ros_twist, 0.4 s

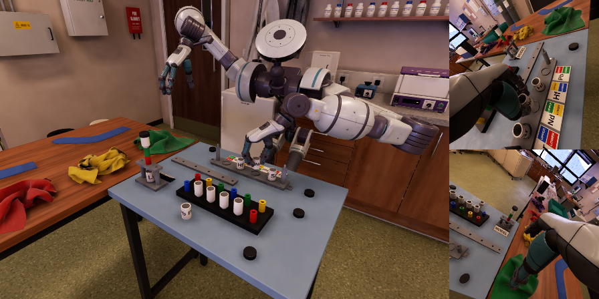R 658 -218 1151, 0 0 -100, 100 0 0, 119, tips 21 -14 152, 30 130 154, 6 130 155. L 652 170 925, 1 0 -100, -71 70 -1, 21, tips 22 -37 153, 34 -79 154, 9 -78 155. Camera 1387 544 1374, -73 -52 -45, -59 81 1

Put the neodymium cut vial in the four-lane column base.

right_twist: {linear: {x: 0.000, y: 0.000, z: 0.000}, angular: {x: 0.00, y: 0.00, z: 0.00}}
right_gripper: {position: 0.119}
right_thumb: {thumb_x: 0.000, thumb_y: 0.000, thumb_z: 0.000}
right_index: {index_x: 0.000, index_y: 0.000, index_z: 0.000}
right_middle: {middle_x: 0.000, middle_y: 0.000, middle_z: 0.000}
left_twist: {linear: {x: -0.004, y: -0.003, z: -0.030}, angular: {x: -0.01, y: -0.01, z: -0.02}}
left_gripper: {position: 0.006}
left_thumb: {thumb_x: -0.003, thumb_y: 0.010, thumb_z: 0.002}
left_index: {index_x: 0.000, index_y: -0.006, index_z: 0.001}
left_middle: {middle_x: 0.000, middle_y: 0.000, middle_z: 0.000}
